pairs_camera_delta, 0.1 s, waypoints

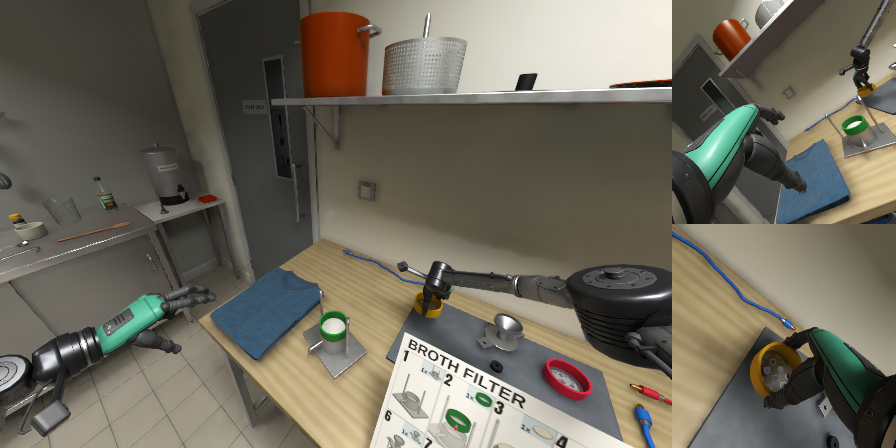R 317 268 765, -1 88 47, 58 -38 72, 84, tips 15 -3 125, 24 98 126, 6 96 125, -10 41 57, -21 41 52. L -302 205 471, 41 41 81, -46 86 -21, 96, tips 15 12 123, 24 -105 124, 6 -106 125, -10 -40 66, -21 -39 60. Base. Camera 684, 0 -89 -46

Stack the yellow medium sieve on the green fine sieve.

R: position x=-12 y=-16 z=-18 rotation rx=+0.2 ry=+0.2 rz=-0.4 grip=-14 thumb thumb_x=+0 thumb_y=+25 thumb_z=+2 index index_x=-1 index_y=-9 index_z=+2 middle middle_x=+0 middle_y=-17 middle_z=-1 ring ring_x=+0 ring_y=+0 ring_z=+0 little little_x=+1 little_y=-1 little_z=+1 | L: position x=+0 y=+1 z=+0 rotation rx=+0.0 ry=+0.2 rz=-0.4 thumb thumb_x=+0 thumb_y=+0 thumb_z=+0 index index_x=-1 index_y=+0 index_z=+0 middle middle_x=+0 middle_y=+0 middle_z=+0 ring ring_x=+0 ring_y=+0 ring_z=+0 little little_x=+0 little_y=+0 little_z=+0
